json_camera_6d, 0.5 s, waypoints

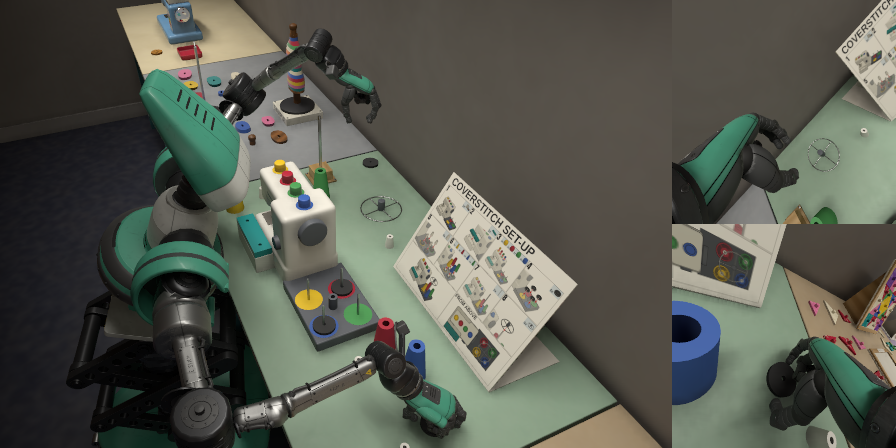R 195 400 1093, 1 78 63, 97 14 -18, 38, tips 15 10 115, 15 83 116, 7 44 74, -10 40 66, -21 39 60. L 62 -282 1438, 0 77 63, -99 9 -12, 39, tips 15 -20 125, 24 -73 126, 6 -74 126, -10 -40 66, -21 -39 60. Base. Camera 1008, 0 -77 -63
{"right": {"position": [0.195, 0.400, 1.093], "rotation": [0.228, -0.616, 0.754, 0.974, 0.139, -0.180], "gripper": 0.038, "thumb": [0.015, 0.010, 0.115], "index": [0.015, 0.083, 0.116], "middle": [0.007, 0.044, 0.074], "ring": [-0.010, 0.040, 0.066], "little": [-0.021, 0.039, 0.060]}, "left": {"position": [0.062, -0.282, 1.438], "rotation": [0.151, 0.626, -0.765, -0.989, 0.093, -0.119], "gripper": 0.039, "thumb": [0.015, -0.020, 0.125], "index": [0.024, -0.073, 0.126], "middle": [0.006, -0.074, 0.126], "ring": [-0.010, -0.040, 0.066], "little": [-0.021, -0.039, 0.060]}, "base": [0.000, 0.000, 0.000]}

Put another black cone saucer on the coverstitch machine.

{"right": {"position": [0.195, 0.409, 1.100], "rotation": [0.228, -0.617, 0.754, 0.974, 0.137, -0.183], "gripper": 0.028, "thumb": [0.016, 0.017, 0.107], "index": [0.016, 0.075, 0.107], "middle": [0.007, 0.044, 0.074], "ring": [-0.010, 0.040, 0.066], "little": [-0.021, 0.039, 0.060]}, "left": {"position": [0.063, -0.282, 1.438], "rotation": [0.151, 0.626, -0.765, -0.989, 0.093, -0.119], "gripper": 0.039, "thumb": [0.015, -0.019, 0.125], "index": [0.024, -0.073, 0.126], "middle": [0.006, -0.074, 0.126], "ring": [-0.010, -0.040, 0.066], "little": [-0.021, -0.039, 0.060]}, "base": [0.000, 0.000, 0.000]}
